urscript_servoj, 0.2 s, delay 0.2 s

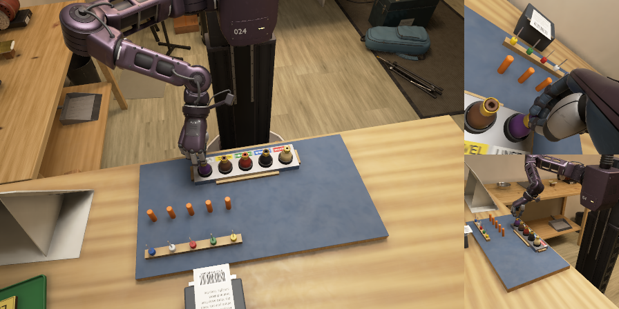R joints 107 53 -125 129 43 -75 108, 463 -191 102, 4 -1 -100, 94 -32 4, 2, tips 13 31 104, 20 45 104, 6 47 104, -9 34 54, -18 33 49. Torso joints 683. Base. Camera 914 -144 719, -59 4 -81, 15 99 -6
servoj([1.8627, 0.9190, -2.1738, 2.2589, 0.7551, -1.3040, 1.8817])
rq_move(249)
set_thumb([0.013, 0.031, 0.104])
set_index([0.020, 0.045, 0.104])
set_middle([0.006, 0.047, 0.104])
set_ring([-0.009, 0.034, 0.054])
set_little([-0.018, 0.033, 0.049])
set_torso([0.683])
set_base([0.000, 0.000, 0.0000])

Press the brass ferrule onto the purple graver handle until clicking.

servoj([1.8728, 0.9254, -2.1680, 2.2643, 0.7890, -1.3091, 1.8619])
rq_move(217)
set_thumb([0.013, 0.025, 0.105])
set_index([0.020, 0.053, 0.106])
set_middle([0.005, 0.054, 0.106])
set_torso([0.681])
set_base([0.000, 0.000, -0.0001])
